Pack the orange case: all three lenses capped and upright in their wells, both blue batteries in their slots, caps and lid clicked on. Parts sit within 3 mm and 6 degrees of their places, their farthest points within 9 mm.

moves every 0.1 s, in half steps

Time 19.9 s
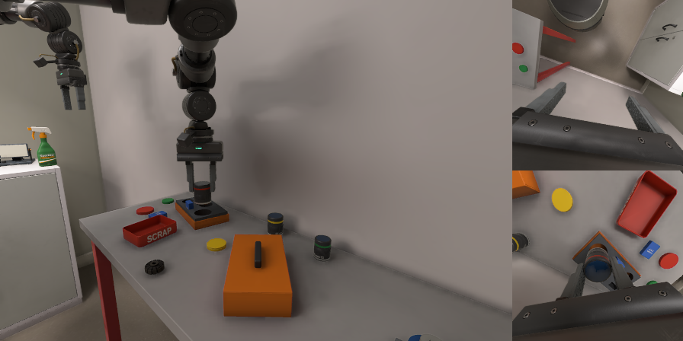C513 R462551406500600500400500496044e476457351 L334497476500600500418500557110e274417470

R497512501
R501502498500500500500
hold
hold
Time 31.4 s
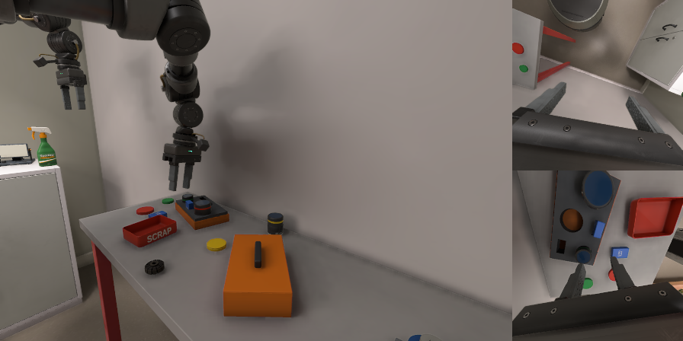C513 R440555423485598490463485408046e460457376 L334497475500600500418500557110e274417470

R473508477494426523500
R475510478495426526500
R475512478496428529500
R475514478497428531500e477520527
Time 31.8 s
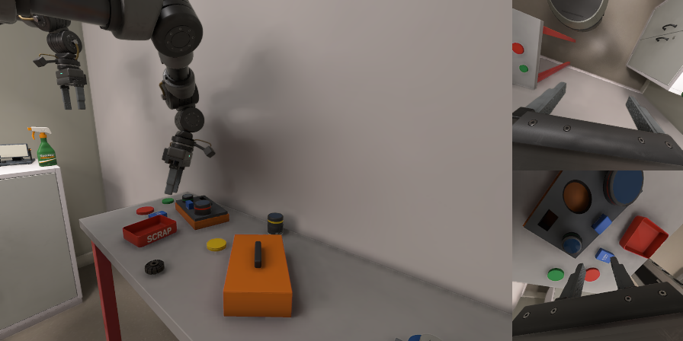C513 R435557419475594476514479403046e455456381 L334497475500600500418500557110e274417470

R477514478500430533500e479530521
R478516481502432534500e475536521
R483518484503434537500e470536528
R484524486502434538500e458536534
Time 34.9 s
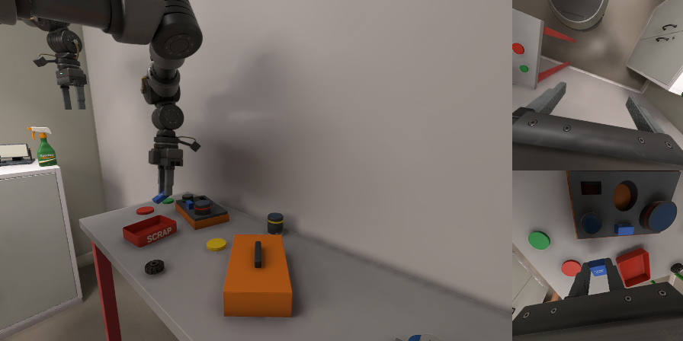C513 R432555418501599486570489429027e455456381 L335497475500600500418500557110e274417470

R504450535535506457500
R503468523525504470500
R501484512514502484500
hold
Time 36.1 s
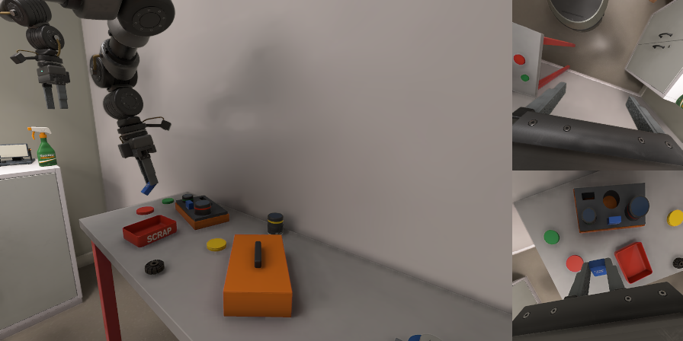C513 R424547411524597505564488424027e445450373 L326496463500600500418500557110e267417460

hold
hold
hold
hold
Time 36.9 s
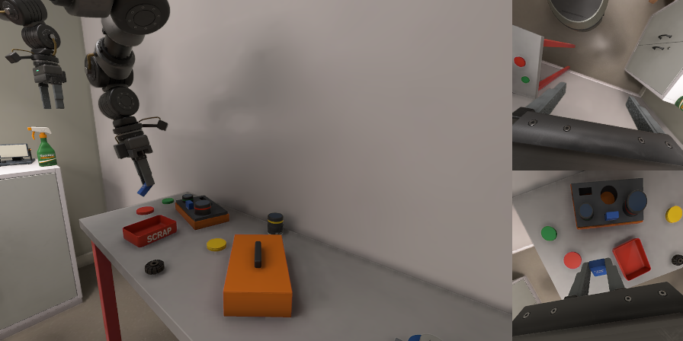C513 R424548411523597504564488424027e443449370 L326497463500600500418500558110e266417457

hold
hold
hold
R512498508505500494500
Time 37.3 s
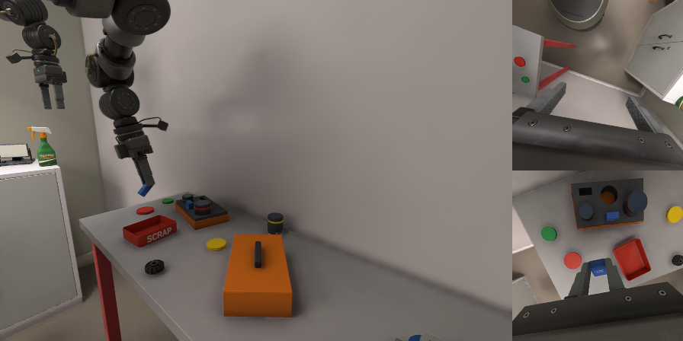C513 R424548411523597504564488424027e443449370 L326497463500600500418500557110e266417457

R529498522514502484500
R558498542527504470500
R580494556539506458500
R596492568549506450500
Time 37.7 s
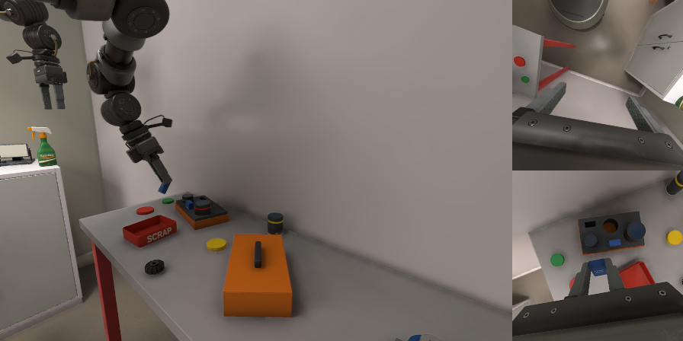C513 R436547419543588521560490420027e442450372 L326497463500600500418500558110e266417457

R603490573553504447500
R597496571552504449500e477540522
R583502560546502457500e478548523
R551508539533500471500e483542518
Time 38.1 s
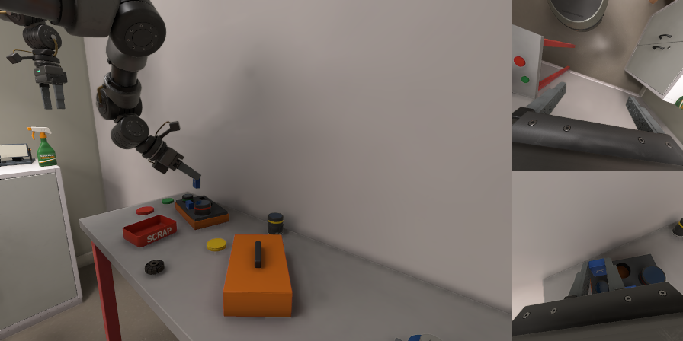C513 R454547432567560544556498417027e438457376 L326497463500600500418500558110e266417457

R524510515517500486500
R505506502507500494500
hold
R500500500
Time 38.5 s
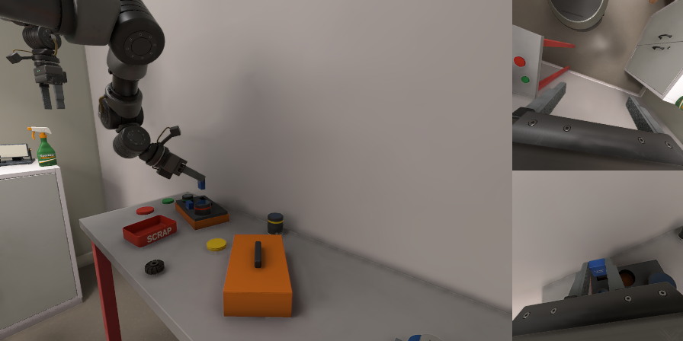C513 R455548433569555547556500417027e437461377 L326497463500600500418500558110e266417457

hold
hold
R502514501e506518496
R501528503498500499500e512540492
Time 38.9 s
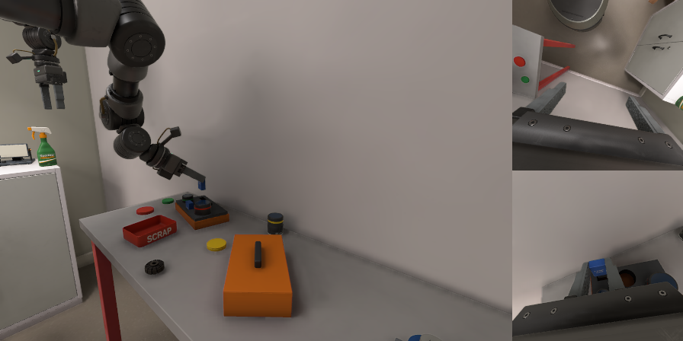C513 R455550433570555546556500417027e437462377 L326497463500600500418500558110e266417457

R502540501e515554487
R502538501e516554483
R503532499e511536490
R500526500
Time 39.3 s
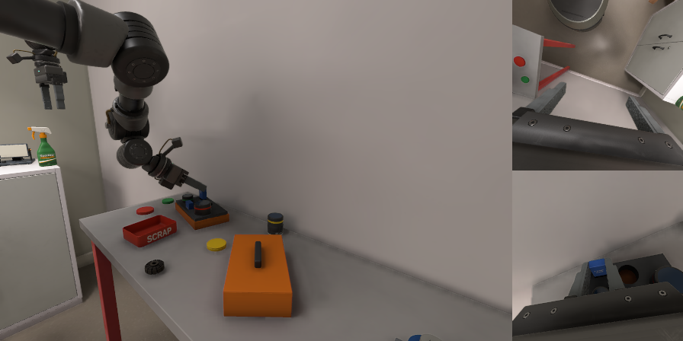C513 R456557434570555546556499417027e440472374 L326497463500600500418500558110e266417457

R498522499
R500524500e505526494
R500522500e507528490
R500522500e507528490
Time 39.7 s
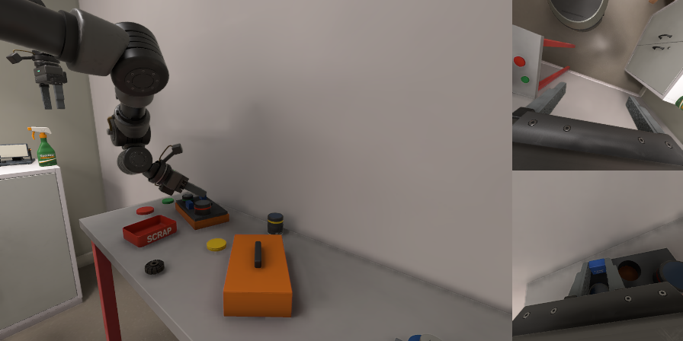C513 R456561434570555546556499417027e440476373 L326497463500600500418500558110e266417457

R500514500
R500510500
hold
hold
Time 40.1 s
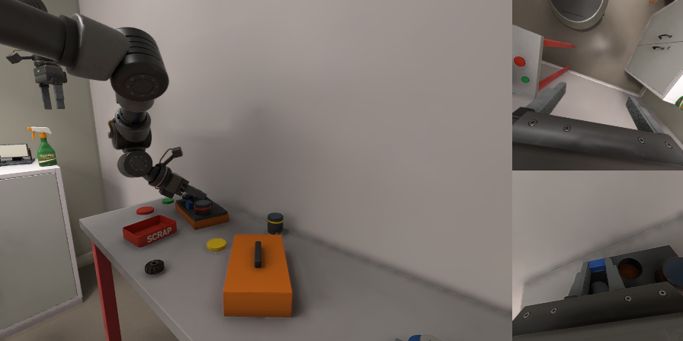C513 R456563434570555546556499417027e441479373 L326497463500600500418500558110e266417457

hold
R500502500500500500510
R500502500500500500509
hold
hold
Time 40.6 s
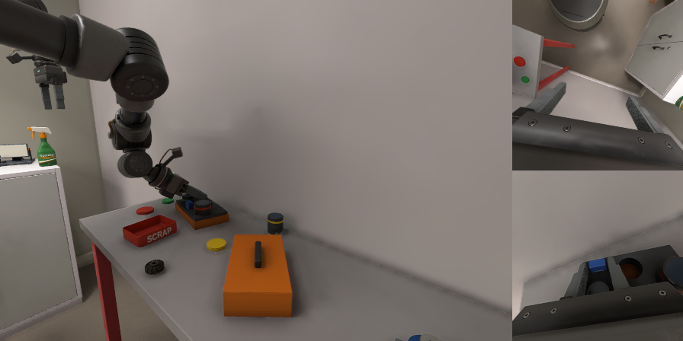C513 R456563434570555546556499417036e440479373 L326497463500600500418500558110e266417457

R500498500
R501494498
R500488500500500500521
R500474500
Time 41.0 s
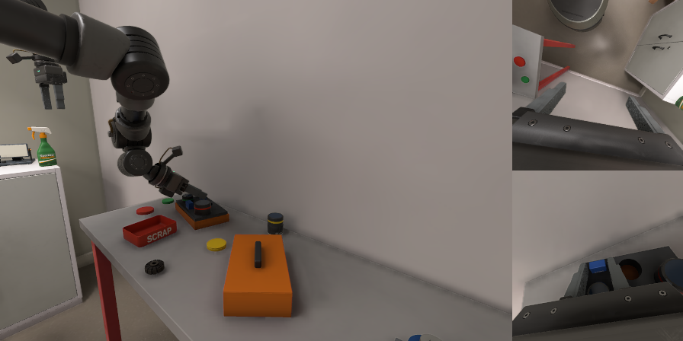C513 R456562434570555546556499417042e441478373 L326497463500600500418500558110e266417457

R503462499503502503500
R513454491514514517500
R525456479526528534500
R538466469536540545500
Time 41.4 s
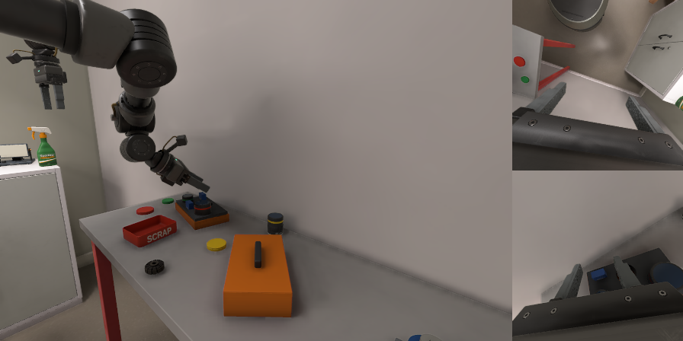C513 R458554431567560545544516412057e447473368 L326497463500600500418500557110e266417457

R545480464539544549500e566486427
R551490462537546548500e561492425
R550494463536548547500e556496426
R549498461536550547500e550504424
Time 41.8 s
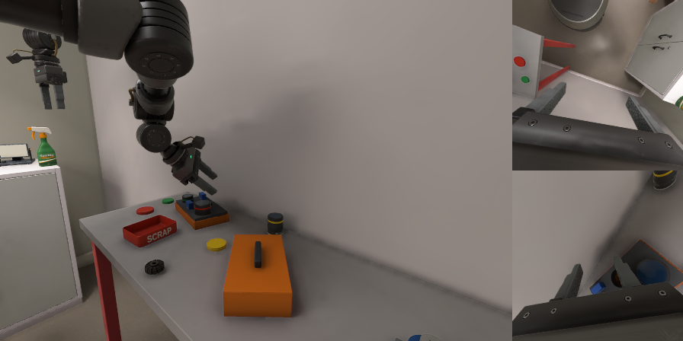C513 R468552424559569541505547412057e459471354 L326497463500600500418500557110e266417457

R549500461534552546500
R551502462532552545500
R551502462530554545500
R551502462528556544500
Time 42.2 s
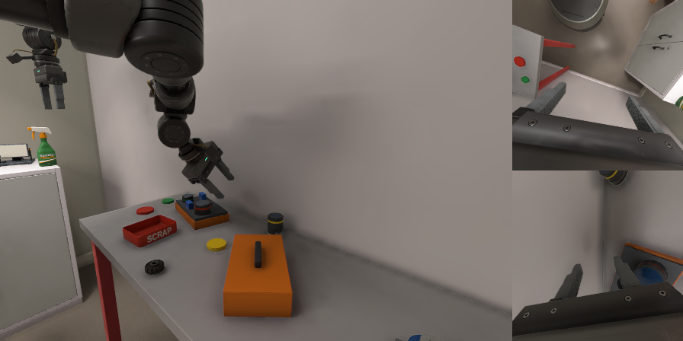C513 R478552416551578537459559431057e467473340 L326497463500600500418500558110e266417457

R549502461527556543500
R549502461525558542500
R549502461523560541500e516500455
R549502461521562540500
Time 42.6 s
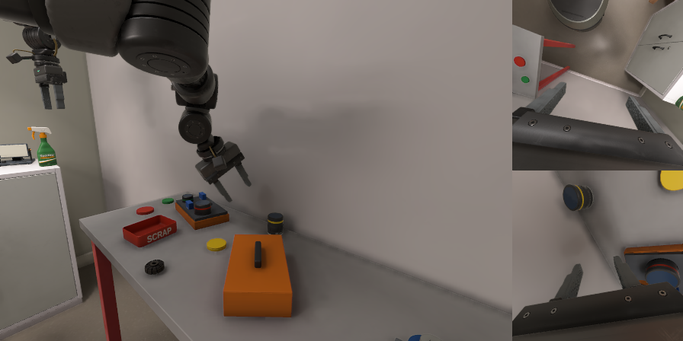C513 R487553409541585532421551465057e470475330 L326497463500600500418500557110e266417457

R549500461519564540500
R550500459517564539500
R549500461516566536500
R550502459513566534500
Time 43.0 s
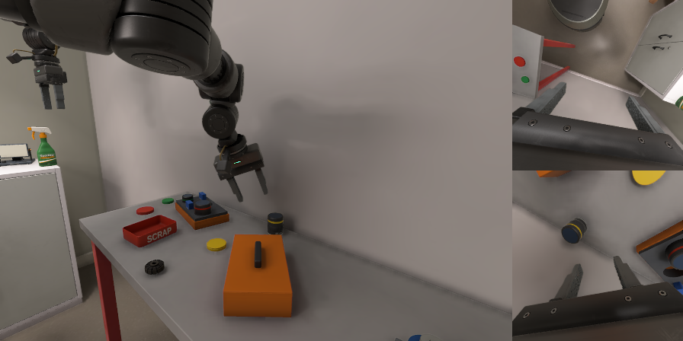C513 R497553401531591526405530510057e472476324 L326497463500600500418500558110e266417457

R548504463511566534500
R549502461509568533500
R548504463507568532500
R542510466505562527500
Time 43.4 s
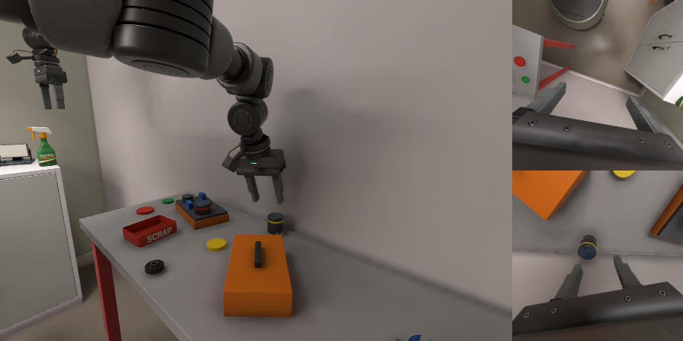C513 R506553393521596520415507553057e472477323 L326497463500600500418500558110e266417457

R532514473503552521500
R518514484502532514500
R507510494
R503506499
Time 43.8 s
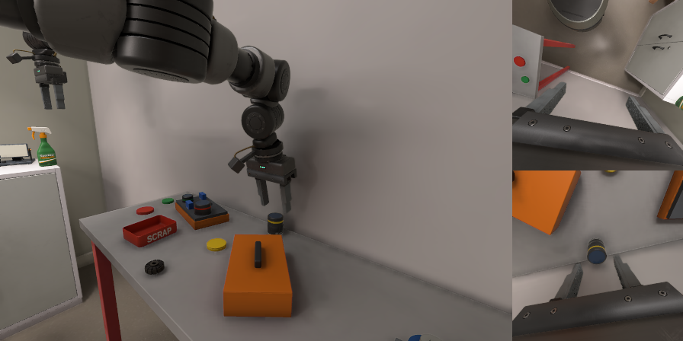C513 R510556391516597518427499568057e471478325 L326497463500600500418500558110e266417457

R500502500500500500500
hold
hold
R498516499
R498532499499500497500
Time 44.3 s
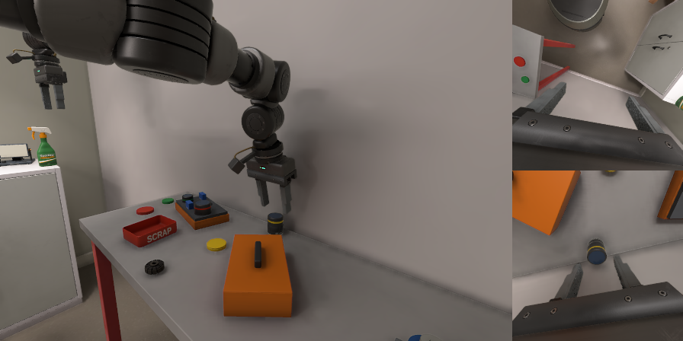C513 R510557391516597518427499568057e471479326 L326497463500600500418500558110e266417457

R499544497
R500540500
R500530500
R500518500500500500476e498504505
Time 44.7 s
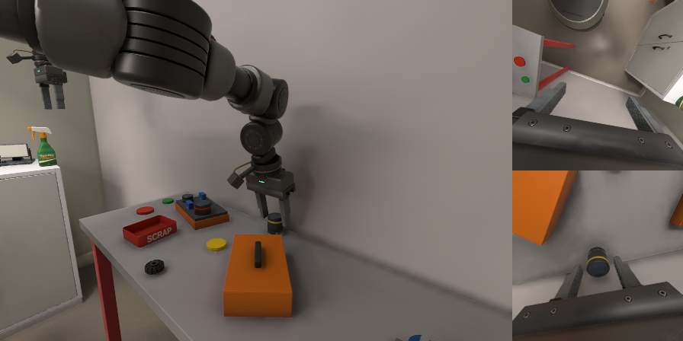C513 R510565390517597517427501568057e470483327 L326497463500600500418500558110e266417457

Re499496502
R500502500
hold
R500498500
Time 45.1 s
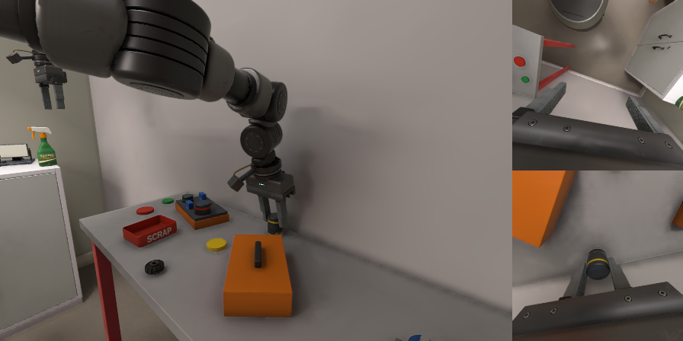C513 R510566390517597517427501568038e470482327 L326497463500600500418500557110e266417457

R500492500500500500493
R497480501500500500504
R484452510500496500500
R464430521500492500500
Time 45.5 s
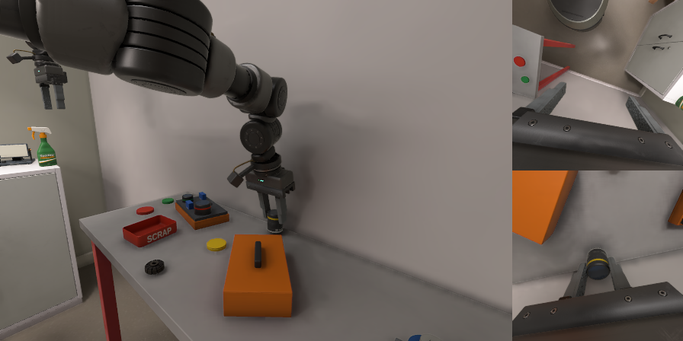C513 R509562391517597517427501568038e471480326 L326497463500600500418500558110e266417457

R430428543500488500500
R403444559500484500500e498466523
R383462572500482500500e492462541
R378476574500482500500e487464553
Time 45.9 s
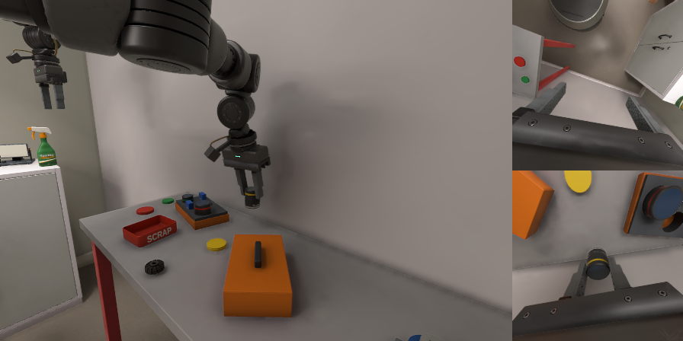C513 R492550401516597519420501560038e470474330 L326497463500600500418500557110e266417457

R375484575499484502500e479470561
R378486574501484503500e474476567
R385492568500484500500e469488567
R400498560500486500500e468490565
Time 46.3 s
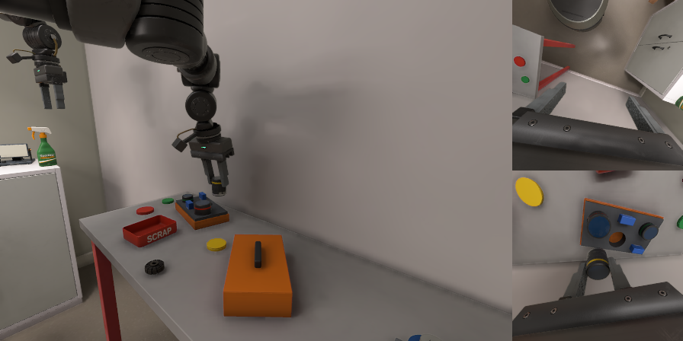C513 R469548416513597521414501551038e466469343 L326497463500600500418500558110e266417457

R436508539500490500500e477494545
R469510519e489494519
R494508504e497498501
Re499498502
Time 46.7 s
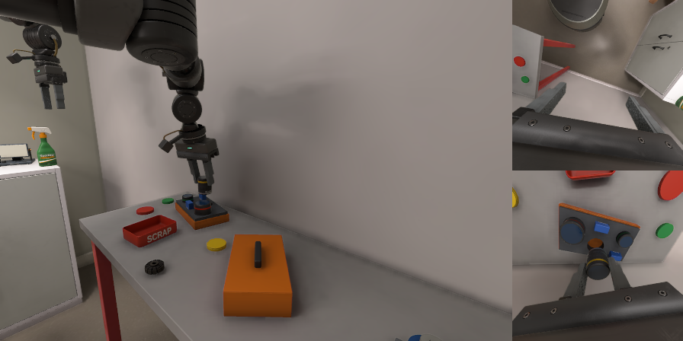C513 R460549421512597521412501547038e463468349 L326497463500600500418500558110e266417457

R501502498
hold
hold
hold
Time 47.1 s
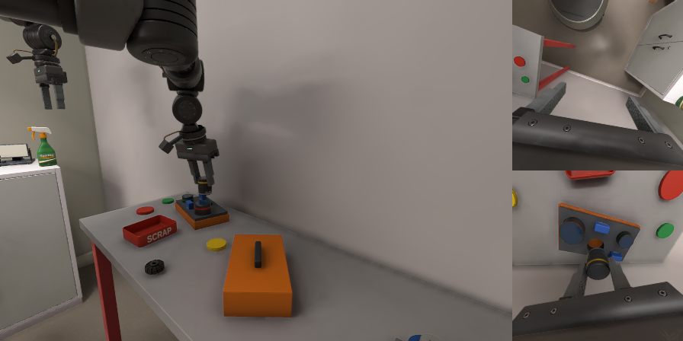C513 R460550421512597521412501548038e463468349 L326497463500600500418500558110e266417457

R502514496
R502528496
R502538496499500502500
R500536500
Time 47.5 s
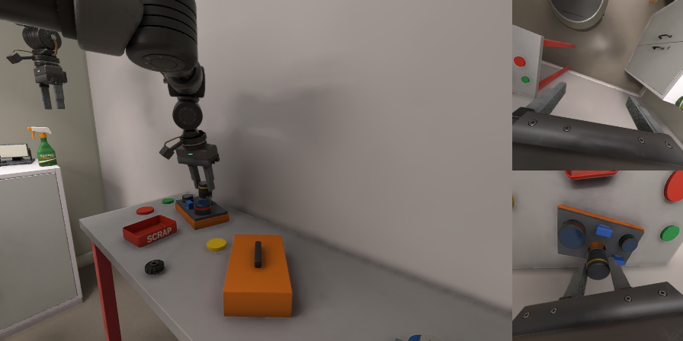C513 R461554421512597521412500548038e462471348 L326497463500600500418500558110e266417457

R498530499
R500522500
R498520499
R498524499
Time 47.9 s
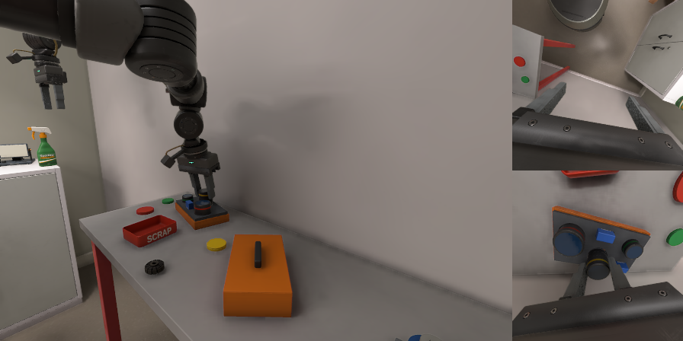C513 R460560420511597521412500547038e462474349 L326497463500600500418500558110e266417457

R500524500
R500520500
R500514500
R498508499
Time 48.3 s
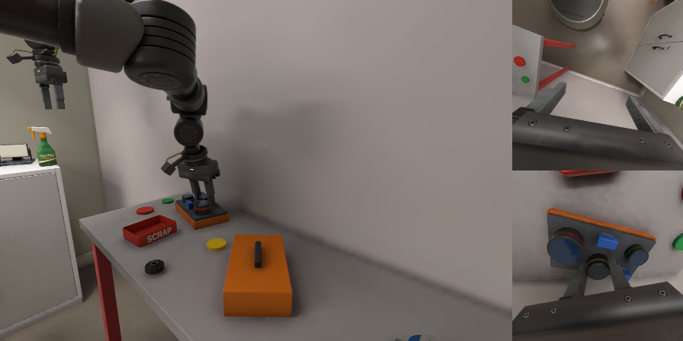C513 R460564420511597521412500547038e461477349 L326497463500600500418500558110e266417457

R500502500
R500500500
hold
hold
R500500500500500500510
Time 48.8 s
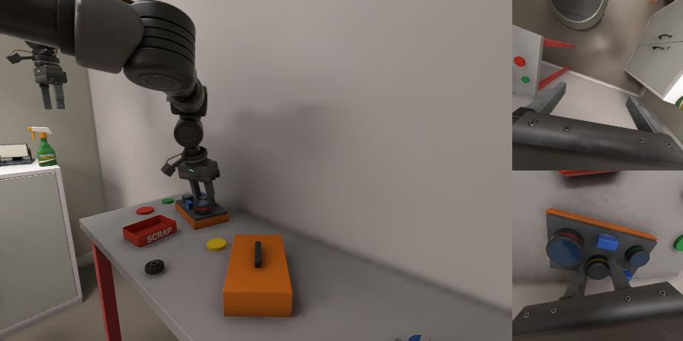C513 R460564420511597521412500547038e461477349 L326497463500600500418500558110e266417457

R500500500500500500509
hold
hold
R500498500
R500492500
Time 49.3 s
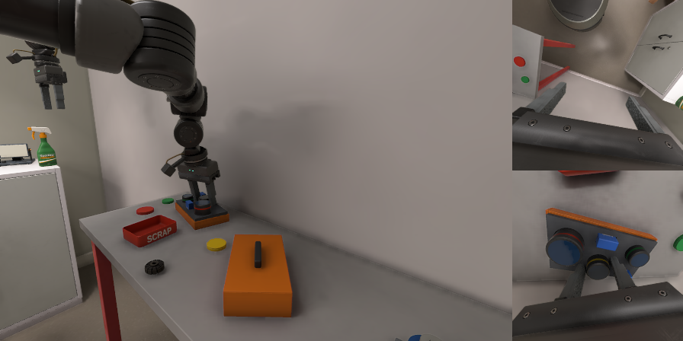C513 R460564421511597521412500547047e461477349 L326497463500600500418500558110e266417457

R500480500
R498464499
R473458501497496501500
R428464504490488502500e482472534
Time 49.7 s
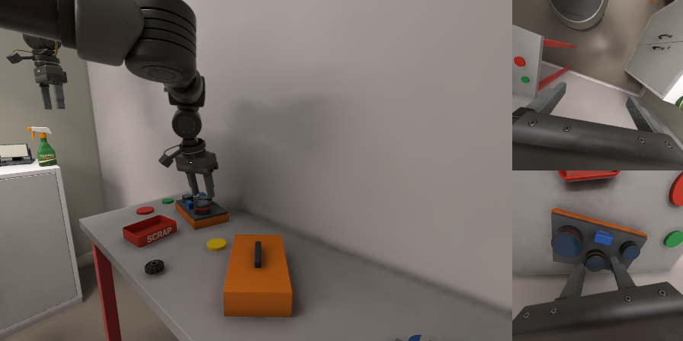C513 R457558421511597520411500546047e462474349 L326497463500600500418500558110e266417457

R384482508484482506520e463476558
R362506507480478506500e446478579
R358522508480478506500e435488585
R359534506479478508500e426494585
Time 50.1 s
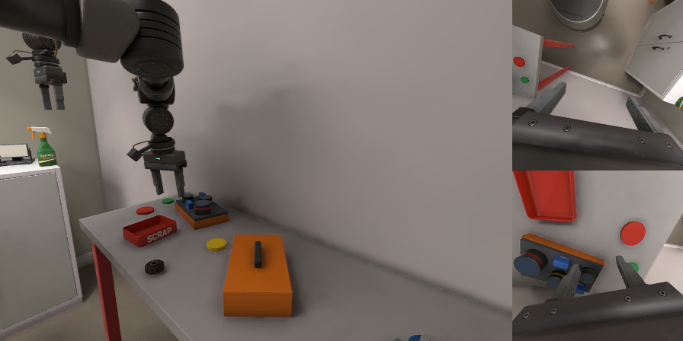C513 R431559422505600509405502533067e453471362 L326497463500600500418500557110e266418457

R376530507482480510500e430504571
R403536504486484507500e441518552
R439532503491490505500e458520534
R473524501e480514515
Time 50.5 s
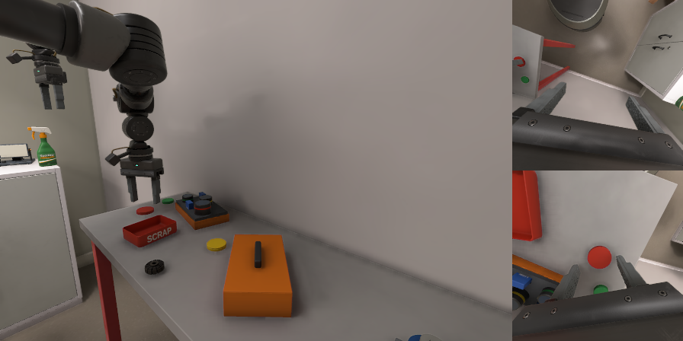C513 R414565423500600500403500524067e441473374 L326497463500600500418500558110e266417457

R494512499499498502500e493508506
R501506498
hold
hold
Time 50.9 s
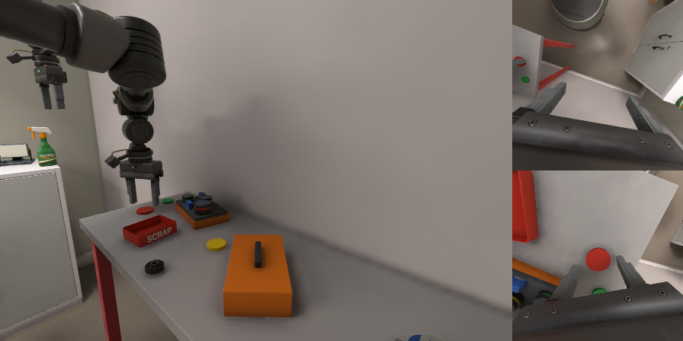C513 R414567423500600500403500523067e440474374 L326497463500600500418500558110e266417457

R500500500
R500502500
R500510500
R500520500
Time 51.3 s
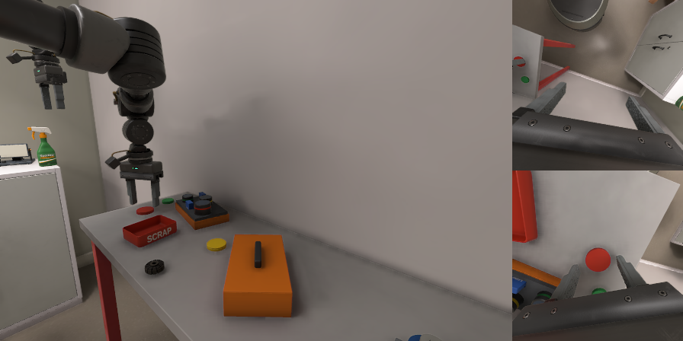C513 R414568423500600500403500523067e440474374 L326497463500600500418500558110e266417457

R497526501
R497526501
R499518502
R500512500500500500477
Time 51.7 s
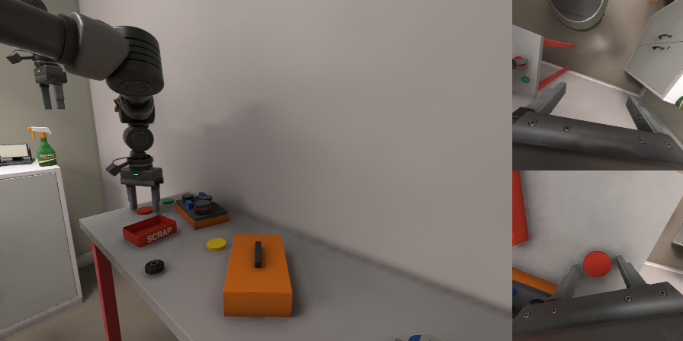C513 R414572424500600500403500523067e439477375 L326497463500600500418500557110e266417457

R501506498
hold
hold
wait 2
R500498500500500500493
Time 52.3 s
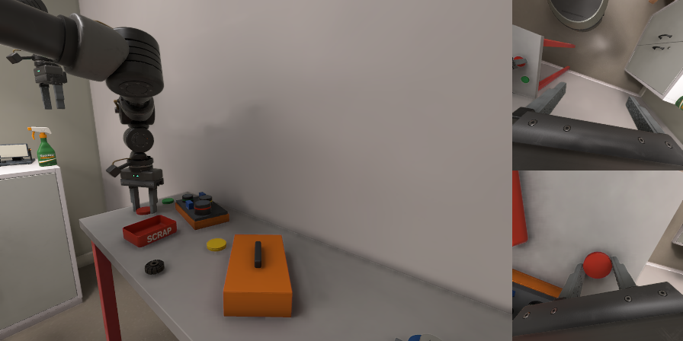C513 R414573423500600500403500523048e439478375 L326497463500600500418500558110e266417457

R500494500500500500504
R500484500
R508462497
R521440492e522446490
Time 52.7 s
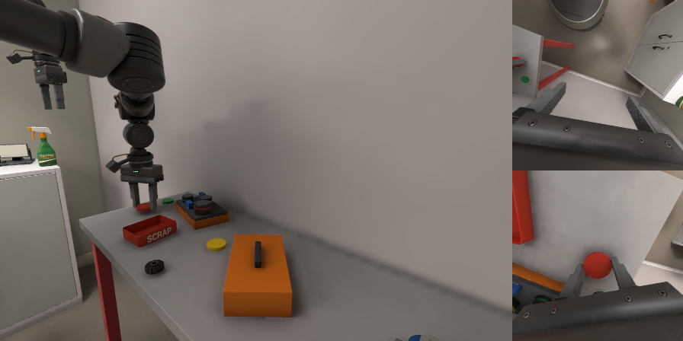C513 R415568423500600500403500523048e440476374 L326497463500600500418500558110e266417457

R557428480e542426475
R591430465
R619446456
R631464450
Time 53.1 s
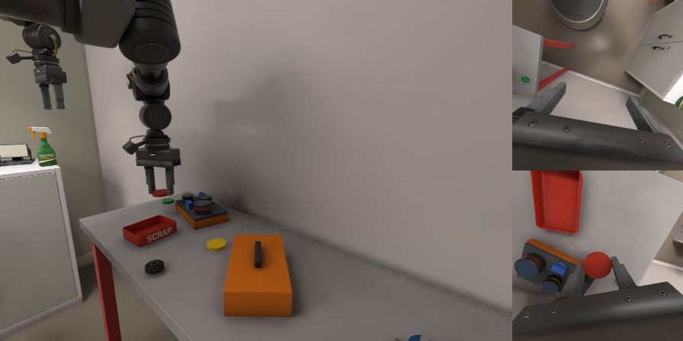C513 R433556417500600500403500523048e450464366 L326497463500600500418500558110e266417457

R635478450
R630482452e547478436
R614488458e535484448
R590498466e524490462
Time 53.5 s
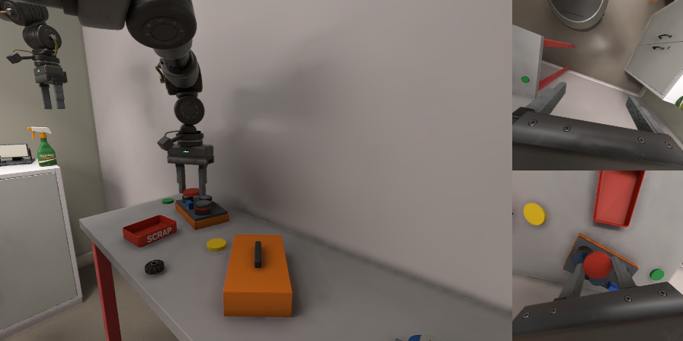C513 R456553407499600500403499523048e460460353 L326497463500600500418500558110e266417457

R556508479
R524512491
R504508500
hold
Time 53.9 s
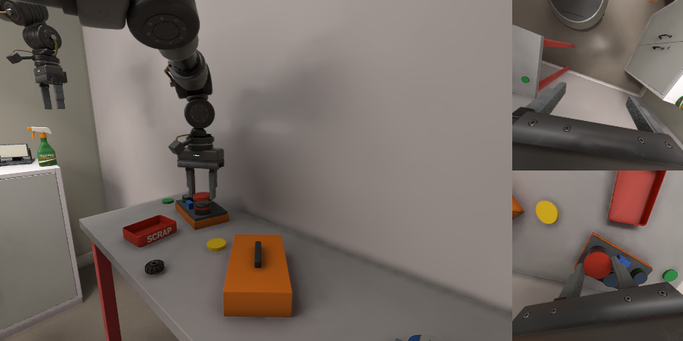C513 R462555406500600500403500523048e462460350 L326497463500600500418500558110e266417457

hold
hold
R500508500
R500518500
R500524500
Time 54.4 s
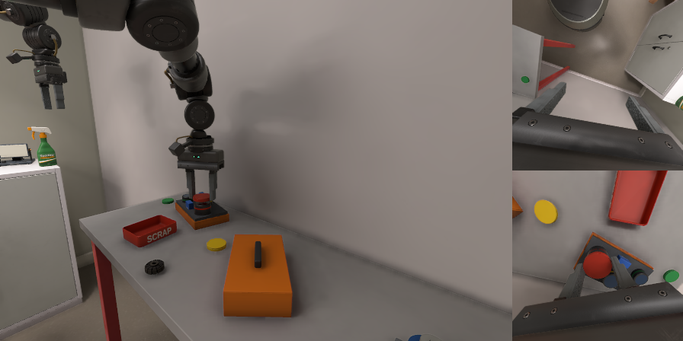C513 R462556406500600500403500523048e462461350 L326497463500600500418500558110e266417457

R498524499
R498524499
R500528500
R500532500
